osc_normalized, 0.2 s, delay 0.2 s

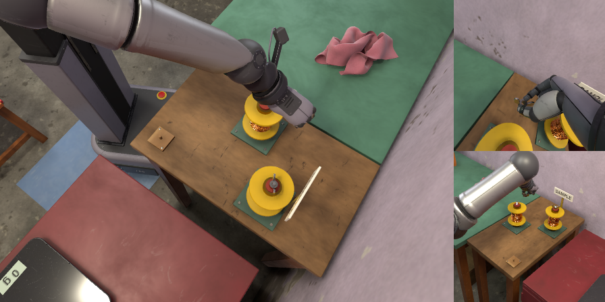R 586 -268 153, 22 31 -93, 82 -57 0, 4, tips 13 26 104, 13 49 104, 5 38 53, -8 36 47. Base. Camera 466 -582 703, -3 36 -93, 99 12 1

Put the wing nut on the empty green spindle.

[-0.120, 0.044, -0.005, 0.000, 0.000, -0.011, 1.00, 0.000, 0.000, 0.000, 0.000, 0.000, 0.000, 0.000, 0.000, 0.000, 0.000, 0.000, 0.000, 0.000, 0.000, 0.000]
